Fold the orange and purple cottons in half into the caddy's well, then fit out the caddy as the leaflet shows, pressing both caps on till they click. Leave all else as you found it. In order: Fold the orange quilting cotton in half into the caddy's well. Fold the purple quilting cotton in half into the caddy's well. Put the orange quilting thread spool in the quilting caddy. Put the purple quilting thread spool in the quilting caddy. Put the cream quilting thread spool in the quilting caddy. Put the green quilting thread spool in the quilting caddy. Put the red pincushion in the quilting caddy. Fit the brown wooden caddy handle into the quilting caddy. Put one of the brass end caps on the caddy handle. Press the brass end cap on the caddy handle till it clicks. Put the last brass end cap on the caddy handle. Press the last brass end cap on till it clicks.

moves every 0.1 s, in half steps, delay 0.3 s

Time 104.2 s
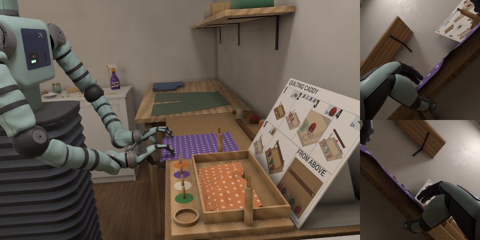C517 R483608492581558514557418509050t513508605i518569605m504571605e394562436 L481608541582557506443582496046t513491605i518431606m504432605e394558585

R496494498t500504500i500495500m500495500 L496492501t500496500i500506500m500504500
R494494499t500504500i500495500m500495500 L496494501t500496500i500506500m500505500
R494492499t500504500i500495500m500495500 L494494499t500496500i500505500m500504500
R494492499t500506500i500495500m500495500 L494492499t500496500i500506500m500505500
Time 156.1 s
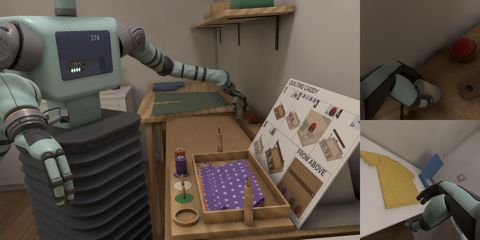C517 R451556352516596480562474426045t513510605i518568605m503568605e376568396 L573595603500600500405500468028t513483604i518442605m503442605e480531587

L494478487500504500500i500507499m501505499
L488462472500512500500t500487497
L475462447499522498500i500507498
L463466423499530498500i499508498m500506498
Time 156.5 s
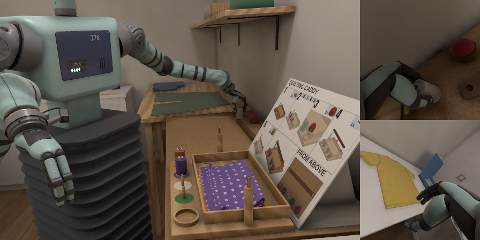C517 R451556352516596480562474426045t513510605i518568605m503568605e376568396 L573595603500600500405500469028t513483604i518442605m503442605e479530588

L459472409498532501500t501487497
L458476405498534501500e465490512
L459478402498534501500
L457480400498532501500
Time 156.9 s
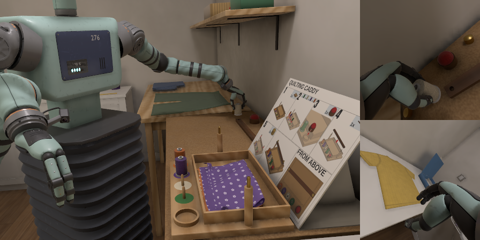C517 R451556352516596479562474426045t513510605i518568605m503568605e376568396 L568588592501600500401501483028t513482604i518442605m504441606e473527591

L456482402498532501500
L457482403498532501500
L459482402498530501500
L457482400498528501500
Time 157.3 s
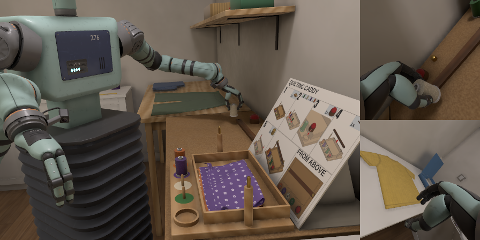C517 R451556352516596479562474426045t513510605i518568605m503568605e376568396 L558584569500600500401500510028t513483604i517442605m503442605e466524594

L457482400500528500500
L459482402500528500500
L459484402498526501500e517512493
L457484400498524501500
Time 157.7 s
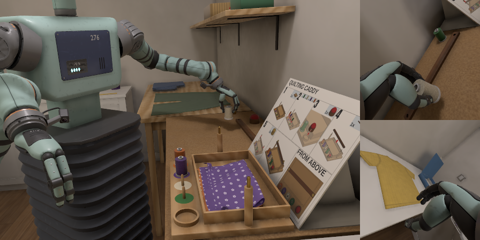C517 R451556352516596479562474426045t513510605i518568605m503568605e376568396 L548580548500600501405500532028t513483604i517442605m503442605e466523594

L457484400498524501500
L459484402498524501500
L459486402498522501500
L459486402498522501500
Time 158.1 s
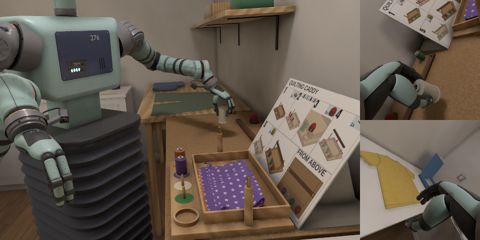C517 R451556352516596480562474426045t513510605i518568605m503568605e376568396 L540578529500600501412500547028t513483604i517442605m503442605e469525593

L459484402498520501500e551538462
L459486402498520501500
L459486402498520501500
L459486402498518501500
